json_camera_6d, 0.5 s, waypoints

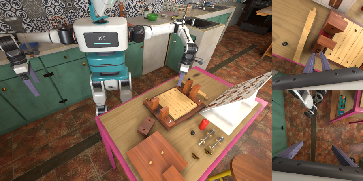R -582 -22 757, -1 73 68, 50 59 -63, 128. L 315 -56 934, -2 73 68, -39 62 -68, 23. Base. Camera 678, 1 -73 -68
{"right": {"position": [-0.582, -0.022, 0.757], "rotation": [0.868, -0.328, 0.372, 0.496, 0.594, -0.633], "gripper": 0.128}, "left": {"position": [0.315, -0.056, 0.934], "rotation": [0.921, 0.275, -0.276, -0.389, 0.620, -0.681], "gripper": 0.023}, "base": [0.000, 0.000, 0.000]}

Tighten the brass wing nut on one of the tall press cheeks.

{"right": {"position": [-0.582, -0.022, 0.757], "rotation": [0.868, -0.328, 0.372, 0.496, 0.594, -0.633], "gripper": 0.128}, "left": {"position": [0.324, -0.050, 0.928], "rotation": [0.831, -0.370, 0.417, 0.557, 0.569, -0.605], "gripper": 0.032}, "base": [0.000, 0.000, 0.000]}
